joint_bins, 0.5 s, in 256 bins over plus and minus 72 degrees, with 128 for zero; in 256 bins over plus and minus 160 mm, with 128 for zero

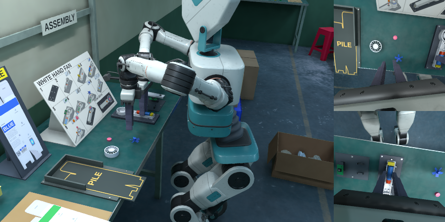R joints 108 19 -100 113 -76 80 107, 346 -25 38, 0 0 -100, 25 97 0, 25. L joints 137 48 -125 118 118 -80 58, 380 220 106, 0 0 -100, 0 -100 0, 26. Torso joints 231. Base. Camera 235 1311 755, 0 -88 -47, -100 -2 4

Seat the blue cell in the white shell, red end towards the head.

129 128 130 127 130 130 127 49 128 128 128 128 128 128 128 51 128 128 128 128
